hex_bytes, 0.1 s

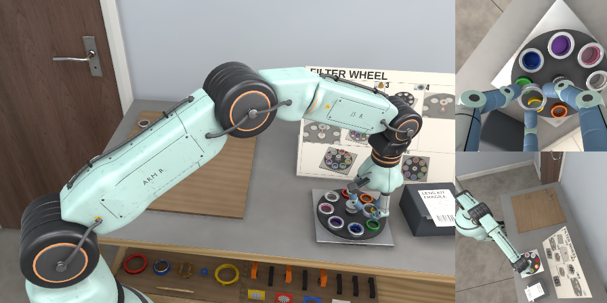R 318 753 711, -1 100 0, -10 0 99, 32, tips 0 -22 146, 21 13 146, -22 12 146. Base. Camera 829, -1 63 78, 100 2 0

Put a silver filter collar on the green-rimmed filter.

7DB7EB7FD8167FE828DFE800800800800800800800800800800800800
